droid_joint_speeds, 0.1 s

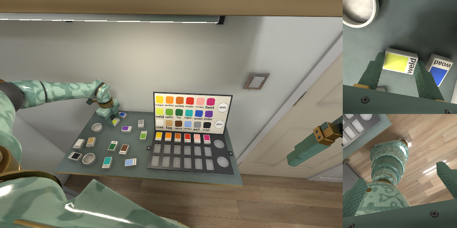R joints 108 49 -72 132 -111 131 -140, 294 -186 346, 0 0 -100, 0 -100 0, 110. L joints 77 71 -102 80 -111 73 -96, 416 518 21, 0 1 -100, 100 9 0, 47. Torso joints 427. Base. Head 24 46. Camera 112 33 565, 63 28 -72, 41 -91 0

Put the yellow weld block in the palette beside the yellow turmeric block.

[0.00, 0.00, 0.00, 0.00, 0.00, 0.00, 0.00, 0.00, 0.07, 0.06, 0.00, 0.08, -0.04, 0.09, -0.01, 0.66, 0.000, 0.000, 0.000, 0.00, 0.00, 0.00]
